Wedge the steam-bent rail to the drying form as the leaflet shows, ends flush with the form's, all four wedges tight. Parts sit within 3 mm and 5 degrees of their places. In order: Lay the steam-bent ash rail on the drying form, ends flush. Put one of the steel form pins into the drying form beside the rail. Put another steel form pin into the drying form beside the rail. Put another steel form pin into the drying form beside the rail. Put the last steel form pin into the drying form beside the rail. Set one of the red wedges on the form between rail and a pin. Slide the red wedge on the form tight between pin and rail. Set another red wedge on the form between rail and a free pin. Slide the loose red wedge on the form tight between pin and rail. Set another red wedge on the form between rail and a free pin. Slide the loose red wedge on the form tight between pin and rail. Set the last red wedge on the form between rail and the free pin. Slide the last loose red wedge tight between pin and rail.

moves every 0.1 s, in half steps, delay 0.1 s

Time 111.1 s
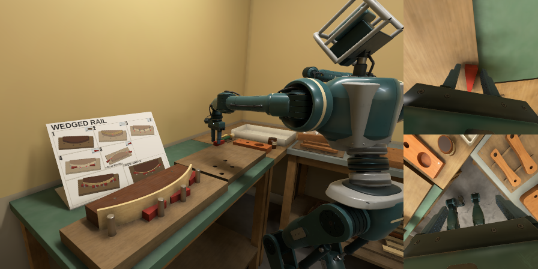C515 R640550545500600500595500532110e714506543 L521599562500600498448501585046e525529490

L500510500
hold
hold
L500500500500500500460
L500500500500500500460
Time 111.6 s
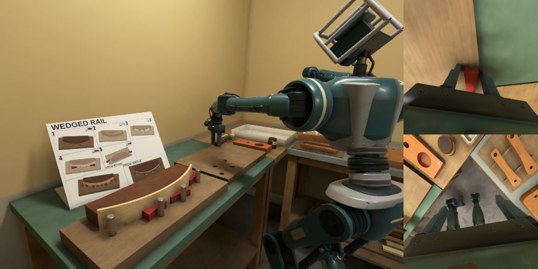C515 R640550545500600500595500532110e714506543 L521602562500600498448501585046e526531490

L500500500500500500460
L500500500500500500464
hold
hold
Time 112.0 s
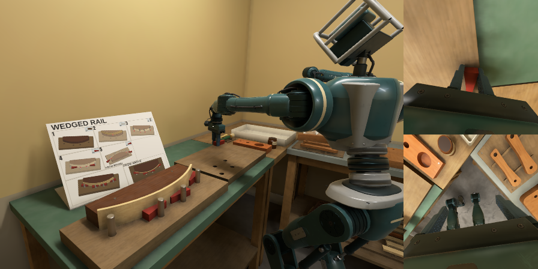C515 R640550545500600500595500532110e714506543 L521602562500600498448501585029e526531490

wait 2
L500472500
L500444498
L497420492
Re500500500 L493412481e476452475
